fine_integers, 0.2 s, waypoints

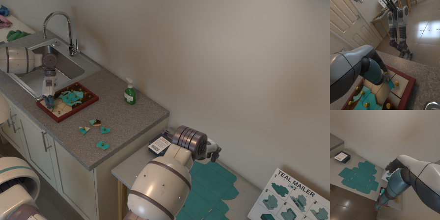R 606 -571 1355, 0 0 -100, 100 0 0, 119, tips 21 -14 152, 30 130 154, 6 130 155. L 562 452 960, -1 0 -100, 52 86 0, 2, tips 21 -41 154, 25 -72 155, 9 -55 86. Base. Camera -73 -968 2286, 57 49 -66, 71 -70 10
60557,-57110,135466,-22197,-22207,28,11900,2132,-1363,15190,2993,12961,15359,576,13028,15451,56232,45184,96008,-8426,-30198,-14,243,2141,-4051,15378,2460,-7175,15517,882,-5493,8578,0,0,0

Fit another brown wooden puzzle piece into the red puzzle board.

60565,-57138,135507,-22220,-22206,-1,11900,2124,-1353,15192,2996,12954,15362,572,13022,15453,56593,43615,98409,-8428,-30201,-21,1548,2135,-3362,15382,2260,-8375,15517,882,-5493,8878,16,-5,1
